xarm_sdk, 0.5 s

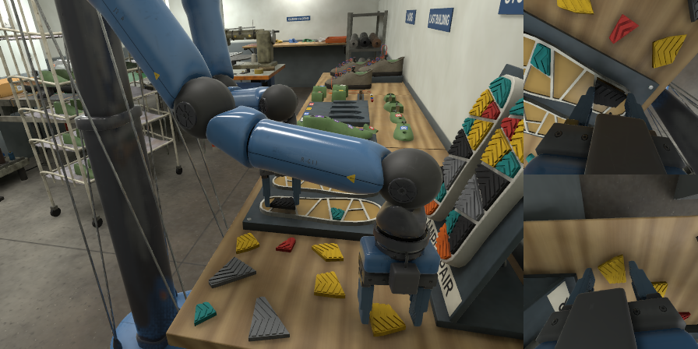R 592 -363 19, 0 0 -100, -99 -16 0, 64. L 370 -94 49, 0 0 -100, -96 -29 0, 56. Base. Camera 525 -781 432, -25 88 -41, 97 26 -5
right.set_servo_cartesian([591.6, -362.7, 19.3, 180.0, 0.2, -80.8])
right.set_gripper_position(578)
left.set_servo_cartesian([370.3, -93.8, 49.3, 179.9, 0.2, -72.9])
left.set_gripper_position(508)
base.move(0.0, 0.0, 0.0)

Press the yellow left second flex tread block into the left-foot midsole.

right.set_servo_cartesian([592.0, -362.8, 13.2, 180.0, 0.2, -80.8])
left.set_servo_cartesian([370.6, -93.0, 44.9, 179.9, 0.2, -72.9])
left.set_gripper_position(406)
base.move(0.2, 0.2, 0.0)
